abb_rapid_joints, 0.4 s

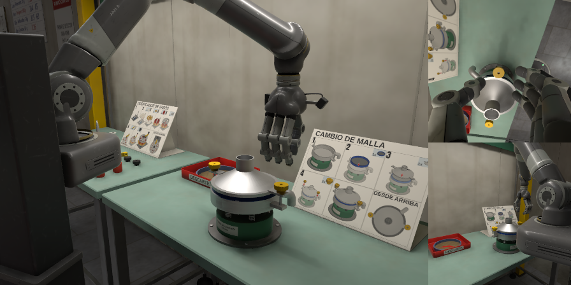R joints 27 36 -45 99 12 67 95, 338 -486 288, 1 -1 -100, -96 28 -1, 59, tips 0 -42 175, 30 40 178, 0 40 178, -30 40 178. Torso joints 866. Base. Camera -536 -652 542, 89 38 -25, 39 -92 -2
MoveAbsJ [26.8,36.5,-45.2,98.8,12.4,66.9,94.5], vmax, fine, tool0;
g_MoveTo 59.1;
Set_thumb [0.0,-42.0,175.4];
Set_index [30.3,40.3,178.2];
Set_middle [0.0,40.4,178.0];
Set_ring [-30.3,40.1,177.8];
Set_torso [866.3];
Set_base [0.0,0.0,0.0];

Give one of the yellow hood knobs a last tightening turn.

MoveAbsJ [35.8,38.7,-45.1,90.7,9.4,74.3,87.0], vmax, fine, tool0;
g_MoveTo 89.9;
Set_thumb [0.0,-57.8,175.4];
Set_index [30.3,55.8,178.3];
Set_middle [0.0,55.4,178.0];
Set_ring [-30.3,55.9,177.8];
Set_base [-0.1,0.0,0.0];
